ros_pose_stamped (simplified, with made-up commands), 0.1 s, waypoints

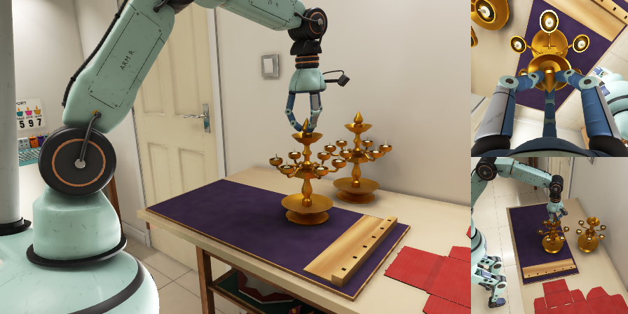R 484 -206 274, 0 0 -100, -98 20 0, 21, tips 0 -18 146, 15 10 146, -16 10 146. Base. Camera -299 -571 418, 76 60 -25, 60 -79 -6
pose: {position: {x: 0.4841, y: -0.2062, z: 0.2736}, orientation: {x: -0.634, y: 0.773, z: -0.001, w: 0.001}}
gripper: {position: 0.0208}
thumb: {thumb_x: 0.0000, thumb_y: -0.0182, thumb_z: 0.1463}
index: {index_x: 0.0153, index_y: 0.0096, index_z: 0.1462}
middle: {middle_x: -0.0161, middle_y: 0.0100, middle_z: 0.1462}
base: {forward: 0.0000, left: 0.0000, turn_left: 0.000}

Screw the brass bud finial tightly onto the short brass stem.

pose: {position: {x: 0.4839, y: -0.2062, z: 0.2753}, orientation: {x: -0.633, y: 0.774, z: 0.000, w: 0.002}}
gripper: {position: 0.0000}
thumb: {thumb_x: 0.0000, thumb_y: -0.0106, thumb_z: 0.1423}
index: {index_x: 0.0048, index_y: 0.0040, index_z: 0.1401}
middle: {middle_x: -0.0066, middle_y: 0.0035, middle_z: 0.1401}
base: {forward: 0.0005, left: 0.0004, turn_left: 0.000}
